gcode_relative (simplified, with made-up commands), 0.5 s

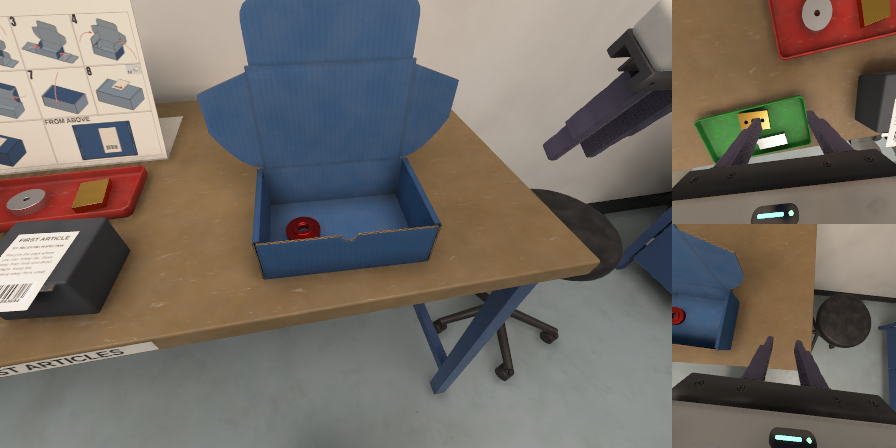R 447 -334 172, 42 1 -91, 3 -100 0, 40. L 430 575 87, 0 0 -100, 2 -100 0, 85. Base. Head -6 46. Camera 150 -8 374, 69 -7 -72, -10 -99 0

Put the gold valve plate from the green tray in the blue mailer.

T2 G91 G1 X-16.2 Y72.0 Z-13.6
